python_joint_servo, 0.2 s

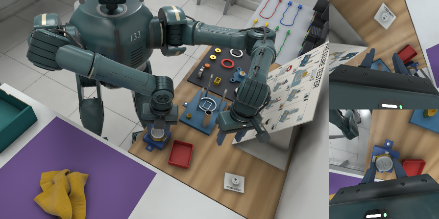R joints 125 -6 -117 90 -51 65 93, 376 91 47, -1 0 -100, 25 97 0, 46. L joints 112 48 -98 86 104 -100 38, 500 276 132, 0 0 -100, 0 -100 0, 50. Torso joints 245. Base. Camera 857 -72 804, -59 21 -78, 24 97 8
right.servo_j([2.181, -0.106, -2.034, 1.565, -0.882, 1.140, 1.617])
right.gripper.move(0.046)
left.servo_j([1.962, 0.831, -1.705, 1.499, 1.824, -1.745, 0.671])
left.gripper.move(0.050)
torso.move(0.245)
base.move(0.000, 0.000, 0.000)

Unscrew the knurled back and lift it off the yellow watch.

right.servo_j([2.110, -0.071, -1.959, 1.570, -0.984, 1.200, 1.175])
right.gripper.move(0.037)
